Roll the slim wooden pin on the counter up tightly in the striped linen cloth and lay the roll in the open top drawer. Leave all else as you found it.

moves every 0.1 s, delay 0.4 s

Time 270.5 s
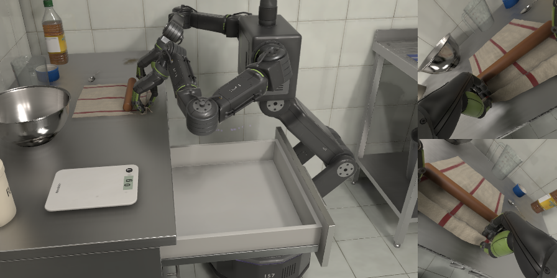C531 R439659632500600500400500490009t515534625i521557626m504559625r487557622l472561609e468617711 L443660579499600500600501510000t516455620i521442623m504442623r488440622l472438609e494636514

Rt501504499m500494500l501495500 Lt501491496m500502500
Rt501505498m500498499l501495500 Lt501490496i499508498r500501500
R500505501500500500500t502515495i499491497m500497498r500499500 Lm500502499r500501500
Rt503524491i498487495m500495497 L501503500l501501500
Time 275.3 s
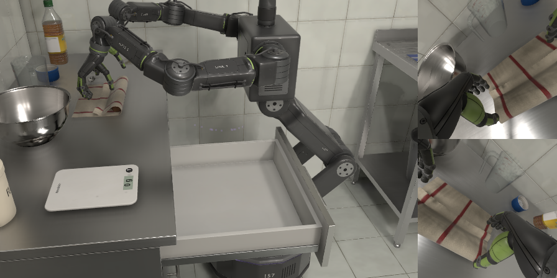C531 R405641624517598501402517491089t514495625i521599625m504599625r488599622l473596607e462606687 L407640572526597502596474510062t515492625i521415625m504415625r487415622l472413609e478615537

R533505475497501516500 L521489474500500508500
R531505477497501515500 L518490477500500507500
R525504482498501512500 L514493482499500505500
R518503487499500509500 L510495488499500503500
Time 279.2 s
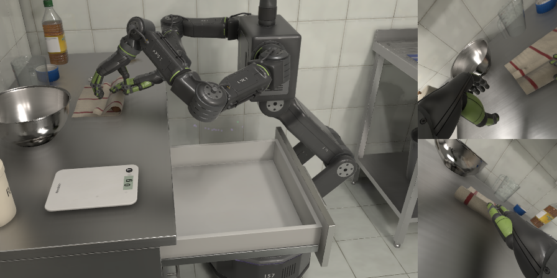C531 R432666601467594492406467494030t556604574i527643596m505653602r483644598l460623585e460619682 L424631548500600500599500510062t515492625i521415625m504415625r487415622l472413609e499621507

Rl499502495
R501499501l500499501
Rl501500502
Rl501499502
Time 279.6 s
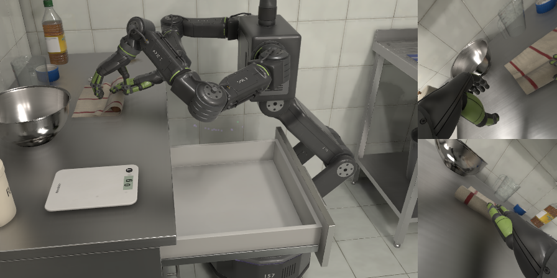C531 R432667601468594492406467494030t556604574i527643596m505653602r483644598l460624584e460619682 L425631548500600500599500510062t515492625i521415625m504415625r487415622l472413609e499621507

R501502501r499500500l501498503
R501506501
R501508501r499500500l500499501
R501508501l500499502
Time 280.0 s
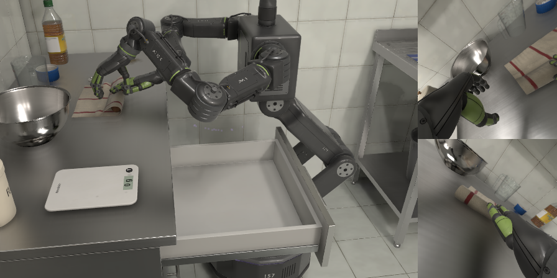C531 R432667601468594492406467494030t556604574i527643596m505653602r483645597l459625582e460619682 L424631548500600500599500510062t515492625i521415625m504415625r487415622l472413609e499621507

R497506501r499498503
R491506501i500499502l500497504
R486506500r499497505l500496506
R484506500i500498503m500499501r499496505
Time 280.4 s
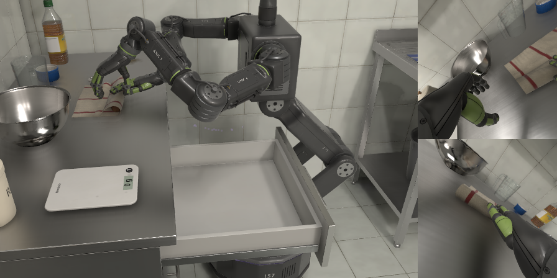C531 R432668601466594492406466494030t556604574i527644596m505654602r483646595l460626581e460620682 L425631548500600500599500510062t515492625i521415625m504415625r487415622l472413609e499621507

R484506500r500495506l500495507
R485506500l500493509
R485507499
R485507499r500498502l500493508
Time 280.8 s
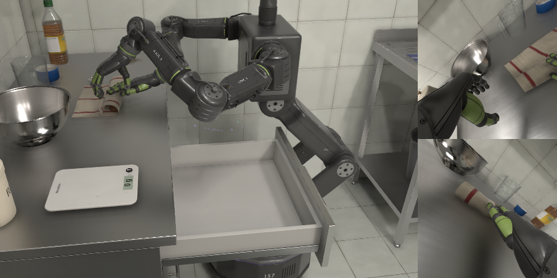C531 R428669601466594493406465494031t556604574i527645595m504654602r482647595l460627579e460620681 L425631548500600500599500510062t515492625i521415625m504415625r487415622l472413609e499621507

R484507500t501499501i500501499r500500499l500493508
R484507500t501499502r500502498l501492508
R485507499t500499503r500503497l501493506
R486507499t499499503i500501499
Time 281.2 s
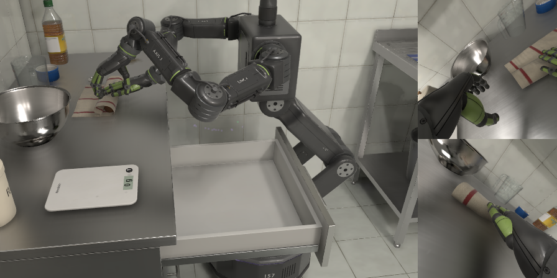C531 R420669600466594493406465494029t556604573i527643598m504653602r482643600l460626582e460620681 L425631548500600500599500510062t515492625i521415625m504415625r487415622l472413609e499621507

R484507499i500499500l500498502
R480507500t501498504i500499500l500501500
R477508500t500497504l500505496
R474509499t501497504l500505496
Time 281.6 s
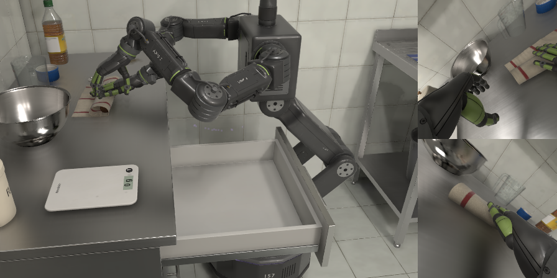C531 R413669599466594492406466494028t556605572i527644597m504653602r482645598l460619589e460620681 L424631548500600500599500510062t515492625i521415625m504415625r487415622l472413609e499621507

R474509499t497499505l500504496
R474509500t493500505
R477509500t499499503
R481509499t502498502l500499500
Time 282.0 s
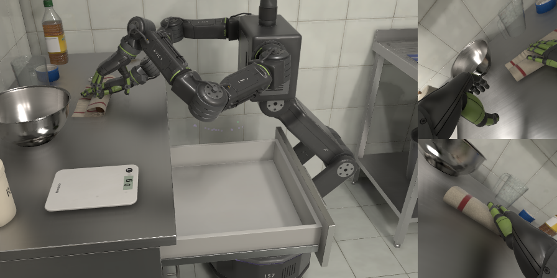C531 R404669598467594491406466495029t557604572i527643597m504653602r482645598l460619589e460621679 L425631548500600500599500510062t515492625i521415625m504415625r487415622l472413609e499621507

R488509500t502499501l500499500
Rl499502497
Rt501500499
R502507502l499504495
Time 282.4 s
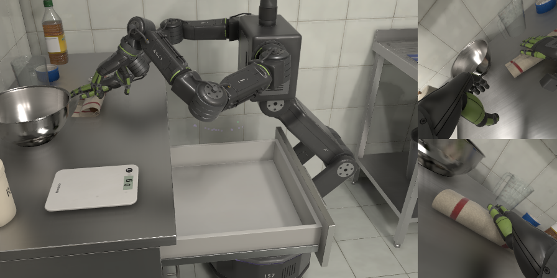C531 R392669597468594491406467495029t553604577i527643597m504653602r482645598l461621588e460621674 L425631548500600500599500510062t515492625i521415625m504415625r487415622l472413609e499621507

Rt503500498
Rt503500498
Rt502500498
hold
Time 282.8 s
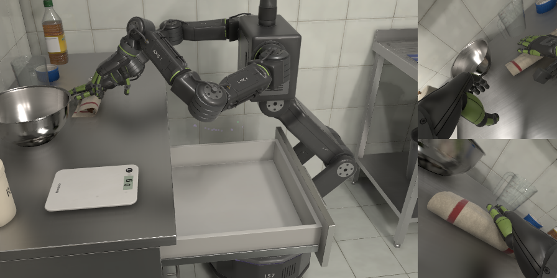C531 R389670597468594491405468495030t554603577i527643597m504653602r482645598l461620589e460621672 L425631548500600500599500510062t515492625i521415625m504415625r487415622l472413609e499621507

Rt501500499
Rt500500499
Rt502500500
R503499500t501500500
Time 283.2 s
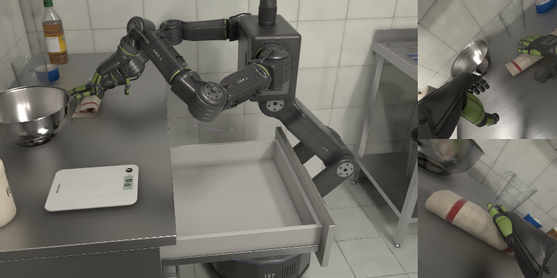C531 R389670597468594491405468495029t556604575i527643597m504653602r482645598l461620589e460621672 L425631548500600500599500510062t515492625i521415625m504415625r487415622l472413609e499621507

R504489500t500500501
R515483501t500500501
R532482504501499501500
R542488506502499501500
R544494506t499500500
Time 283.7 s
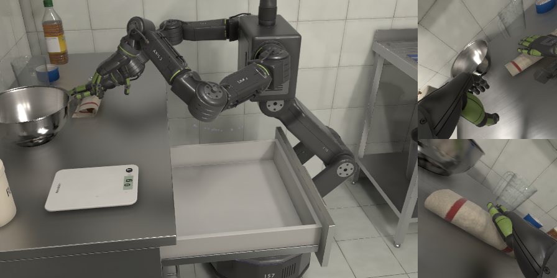C531 R389670597469595491405468495029t556604574i527643597m504653602r482645598l461620588e460621673 L425631548500600500599500510062t515492625i521415625m504415625r487415622l472413609e499621507

R532503504 L501499501
R516512503
R506512502501499499500
hold
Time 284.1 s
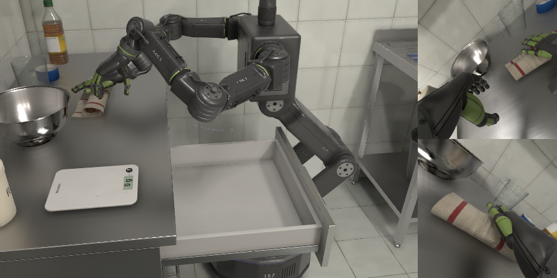C531 R403664599467594493406467493029t556604574i527643597m504653602r482645598l461620588e460616679 L425631548500600500599500510062t515492625i521415625m504415625r487415622l472413609e499620507

Rl499500499
Rl499499500
Rl499499500
Rl499499499
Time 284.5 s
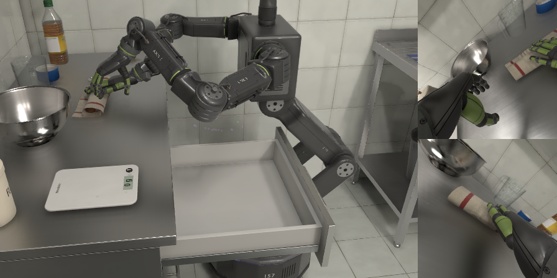C531 R409666599467594494406466493029t555604574i527643597m504653602r482645598l461623585e460617680 L425631548500600500599500510062t515492625i521415625m504415625r487415622l472413609e499621507

Rl499499499
Rl499499499
Rl499499498
Rl499500497
Rl499501496
Rl500500499
Rl500499501
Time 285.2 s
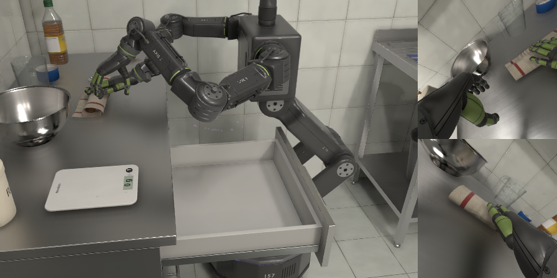C531 R409667600467594494406466492029t555604574i527643597m504653602r482645598l460623585e460617680 L425631548500600500599500510062t515492625i521415625m504415625r487415622l472413609e499621507

R501492501r500499501l501498503
R502483501
R510486502l501499503
R520498503499500500500l500499502
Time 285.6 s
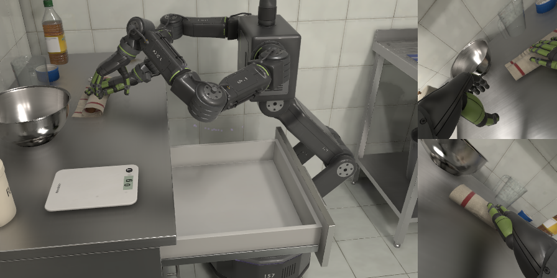C531 R409667599468594494406467492029t555604574i527643597m504653602r482646597l459624581e460618680 L424631548500600500599500510062t515492625i521415625m504415625r487415622l472413609e499621507

R517508503l500498503
R508512502l500500501
R502509502
hold
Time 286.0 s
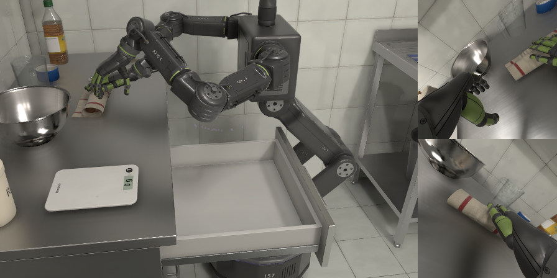C531 R411663600468594493406467492029t555604574i527643597m504653602r482645598l460623584e460615681 L424631548500600500599500510062t515492625i521415625m504415625r487415622l472413609e499621507

R501504501r500497503
Rm499498503r500496504
Ri500499502m499497504r499496505
Rr499495505
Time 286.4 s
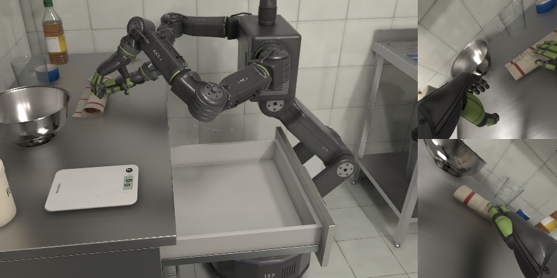C531 R415666600467594493406466492030t555604574i527644596m505655600r483647595l460623585e460617682 L425631548500600500599500510062t515492625i521415625m504415625r487415622l472413609e499621507

Rm500496504r499495506
Ri500498503m500496504r500495506
Rm500496504r500495506
Rr500494507
